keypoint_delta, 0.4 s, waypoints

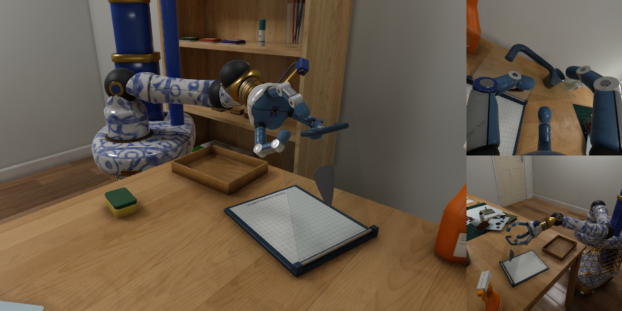R 108 173 482, 40 20 -89, -88 -20 -44, 42, tips 0 -24 133, 38 23 147, -16 10 109. Camera 362, 0 39 92, 100 1 0

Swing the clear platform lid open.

R447510453542478533539503509t500494502i500500500m500500500
